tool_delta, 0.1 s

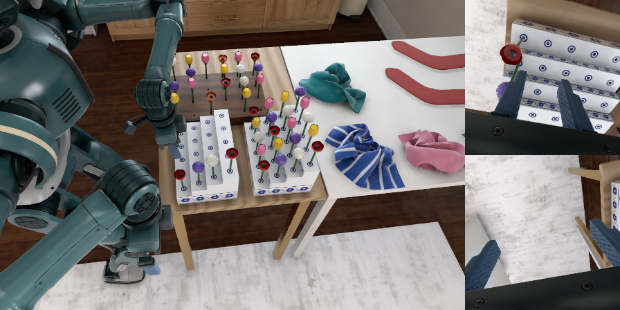R -130 627 223, 0 100 0, -12 0 99, 110. L -127 742 519, 14 99 1, -13 1 99, 39. Base. Camera 945, 3 83 56, 100 -3 0

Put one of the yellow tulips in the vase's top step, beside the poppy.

R500500500 L503549490500500500500 B500500500
